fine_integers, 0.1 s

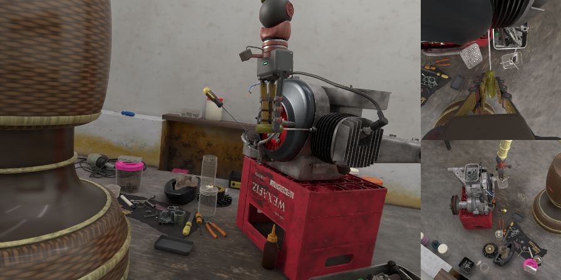R 447 -413 450, -7 -16 -99, -44 -88 17, 20. Camera -238 -807 538, 74 64 -18, 67 -74 10
44740,-41258,45031,28931,-6854,-442,2027

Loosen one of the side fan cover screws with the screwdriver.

45005,-41220,45061,27611,-6394,-969,22
